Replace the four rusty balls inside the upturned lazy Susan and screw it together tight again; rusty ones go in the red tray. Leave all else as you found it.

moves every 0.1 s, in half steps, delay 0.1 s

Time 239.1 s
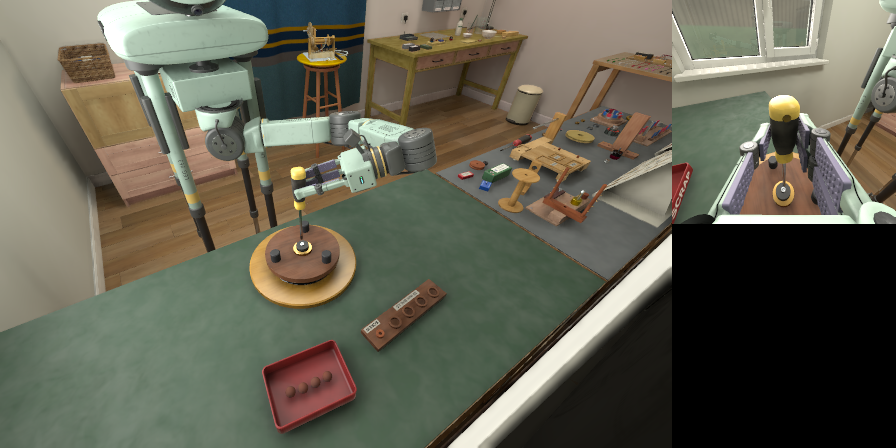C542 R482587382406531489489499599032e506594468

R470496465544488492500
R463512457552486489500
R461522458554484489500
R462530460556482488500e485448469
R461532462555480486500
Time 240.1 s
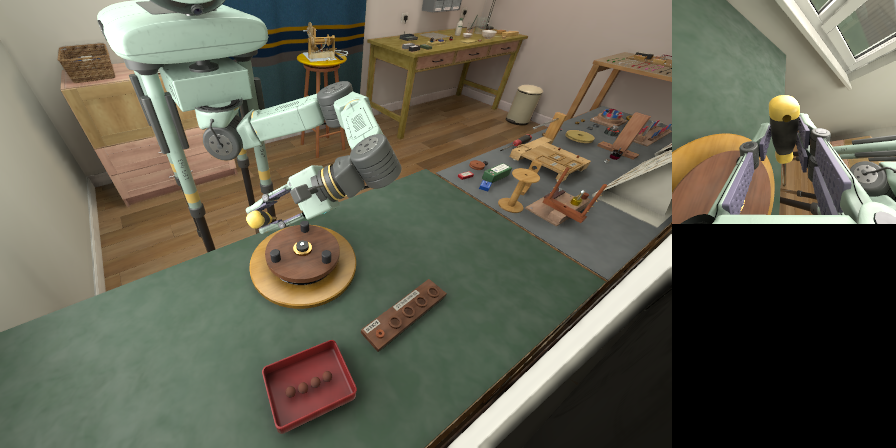C542 R463596362416555502455429555032e500571450

R458538467547470478500e491498463
R458538467545468479500e492504460
R457538468545468477500e491508458
R455538471543466478500e490504459
R456538473542464476500e486500460
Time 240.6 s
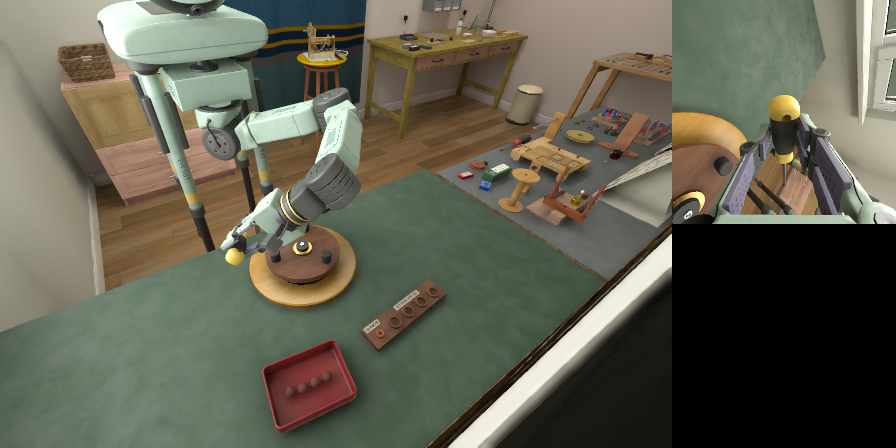C542 R451607354427568507432427507032e498572440

R456538473539462475500e483498459
R456536473537460474500e483498459
R454536473535458475500e481498460
R455536475532456474500e481500460
R456536477531456474500e479500459
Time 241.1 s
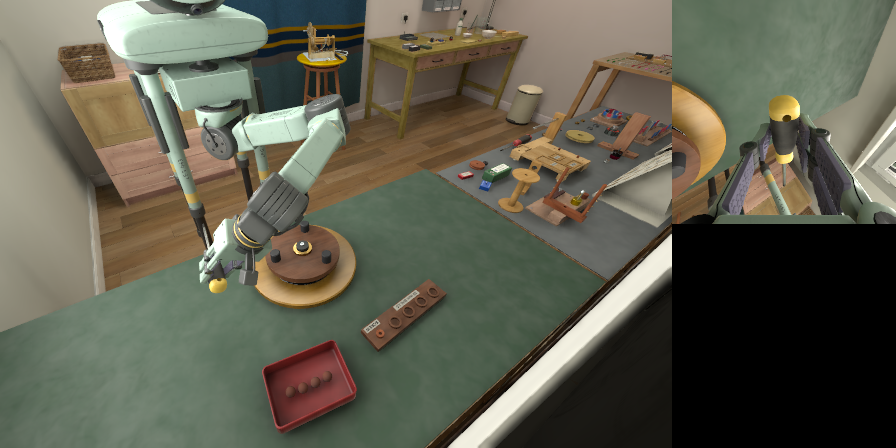C542 R439617346442581510424451457032e493572428

R456534477526454474500e479502459
R453534476524452475500e477502460
R453532476522452476500e474502459
R451532477520448475500e472500459
R450532477515448474500e472504459
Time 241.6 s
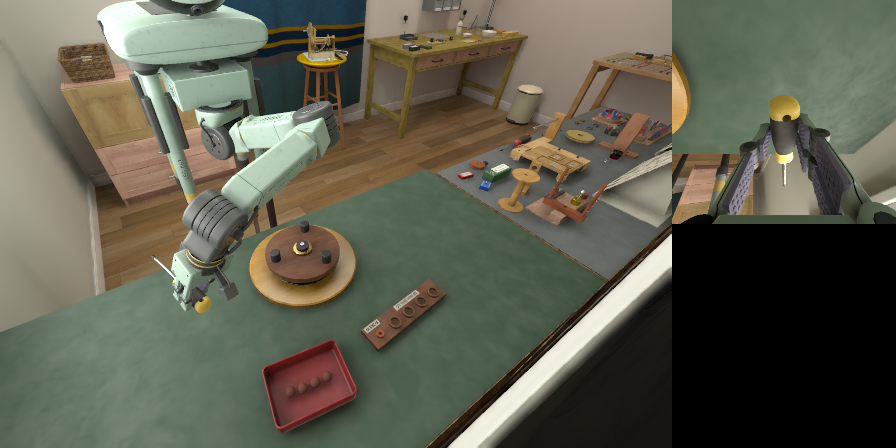C542 R427627340458590510444483419032e487572417

R450532479512448478500e472500464
R454536482509450481500e475508465
R469544487505466487500e485518474
R486550493502484495500
R497544497500494500500
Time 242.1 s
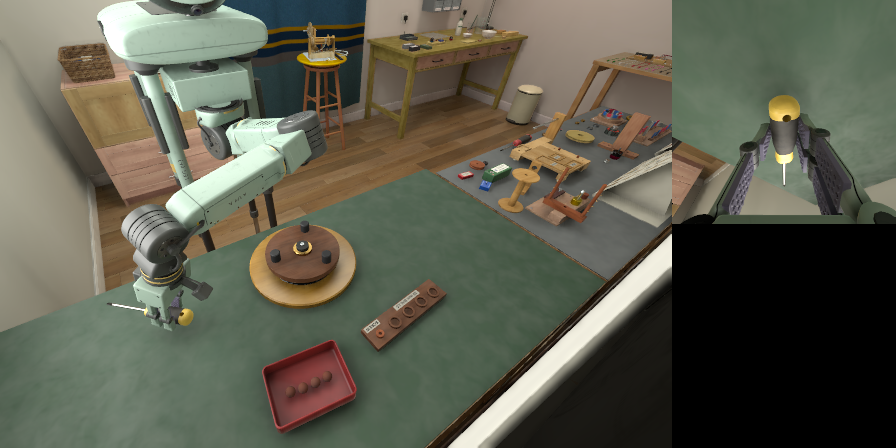C542 R415637334474596505482500402032e480574407

R498530501
R499516503
R500504500
hold
hold
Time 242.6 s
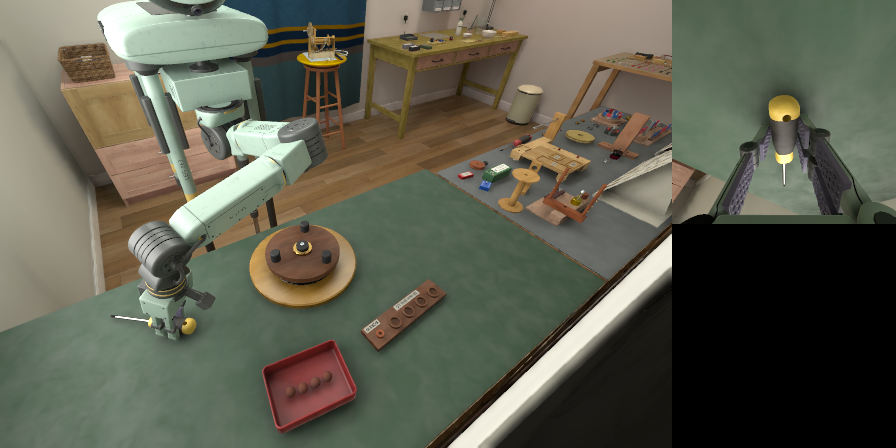C542 R414644334474596504484500401032e480577406

hold
hold
R501500497
hold
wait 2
R500500500499498498528
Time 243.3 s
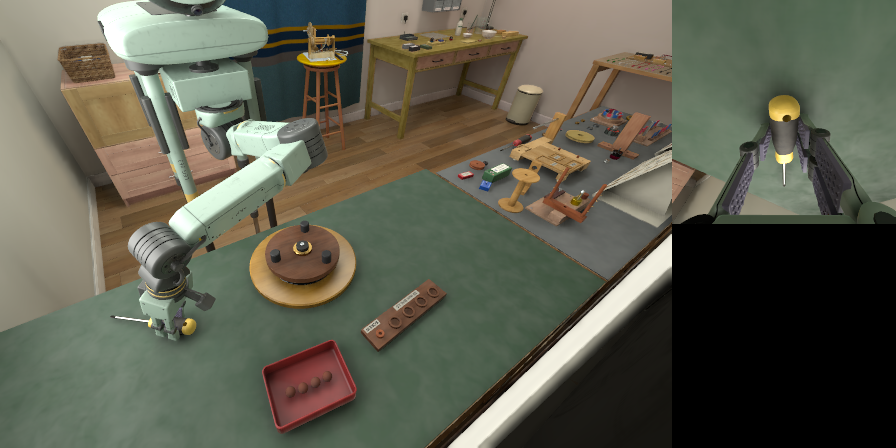C542 R414644334474596504484500401032e480577406

hold
R500500500500500500500
hold
hold
hold
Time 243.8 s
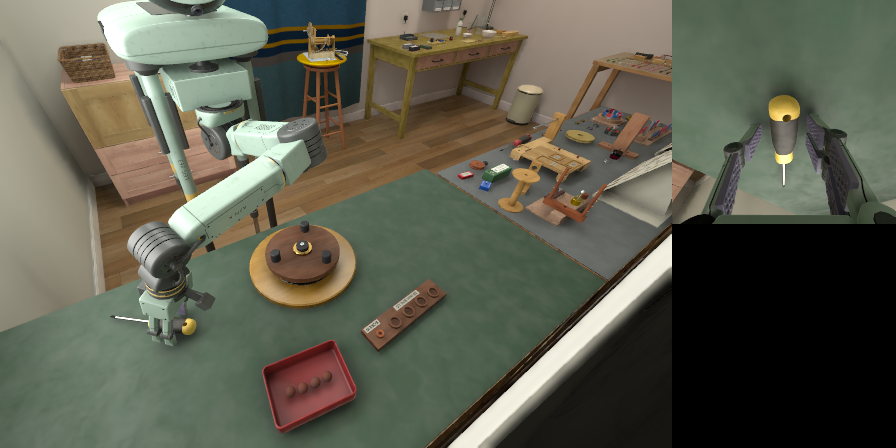C542 R414644334474597504485500401060e480577406

R500492500
R500478500
R500456500
R500436500
R500422500e495480504
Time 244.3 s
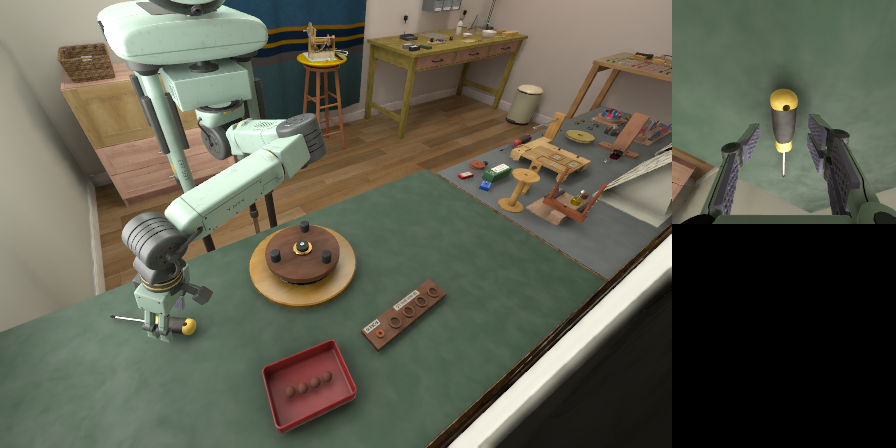C542 R414638334474597503485500401060e480575407

R500416500e497494499
R500424500e495492498
R500438500e492490497
R500452500e494498496
R500466500e497506493
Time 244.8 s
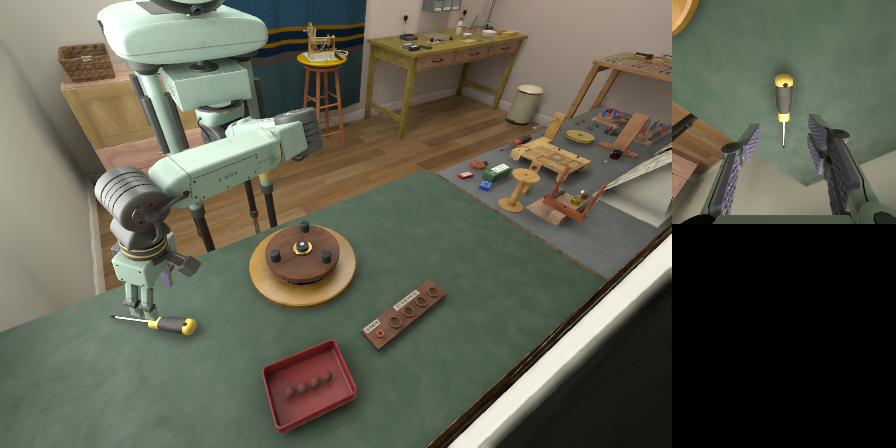C542 R414618334474597503485499401060e478571407

R500482500e498506494
hold
R500498500
hold
hold
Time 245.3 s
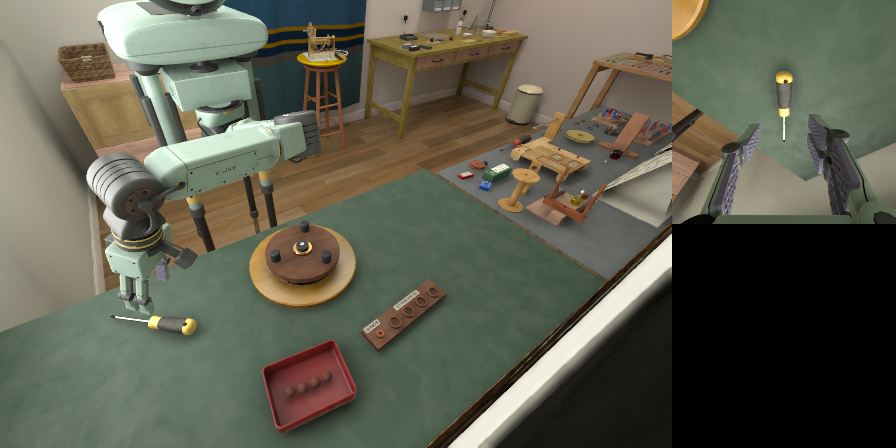C542 R414614334474597504485500401060e478572407

hold
hold
hold
hold
hold
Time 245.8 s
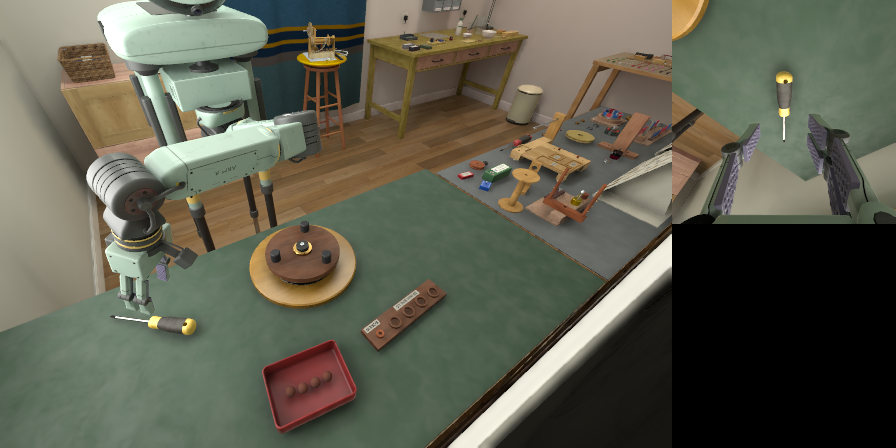C542 R414614334474597504485500401060e478571407

hold
hold
hold
hold
hold
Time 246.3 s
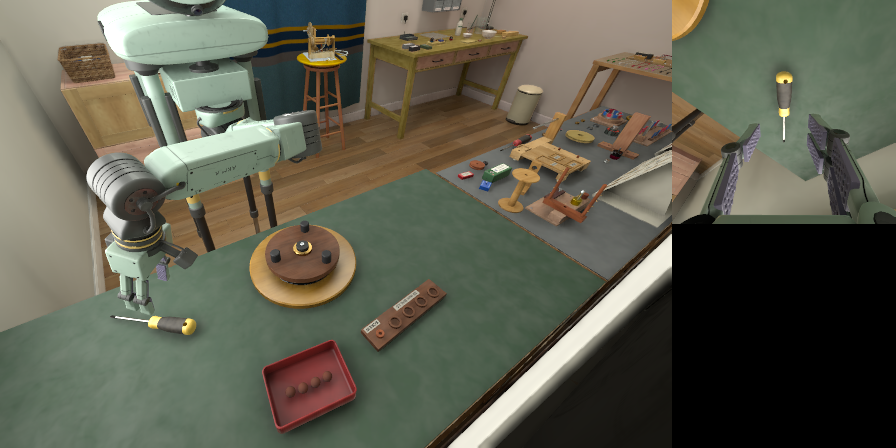C542 R414614334474597504485500401060e478571407

done
